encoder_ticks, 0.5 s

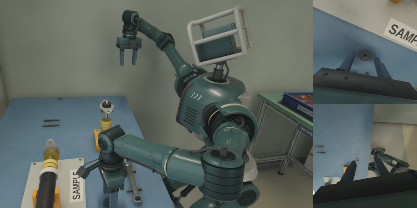R joints 145 60 -109 102 -57 113 -71, 358 -310 281, 1 0 -100, -91 -42 0, 53. L joints 114 61 -118 112 -82 79 -116, 423 292 25, 1 0 -100, 30 -95 1, 58. Torso joints 250. Base. Camera 421 854 603, -17 -89 -41, -98 14 10
3699,2734,813,3214,1398,3335,1246,53,3350,2747,701,3317,1114,2949,727,58,250,0,0,2048

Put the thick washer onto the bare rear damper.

3699,2734,813,3213,1398,3335,1246,53,3331,2748,696,3319,1097,2930,730,58,250,0,0,2048
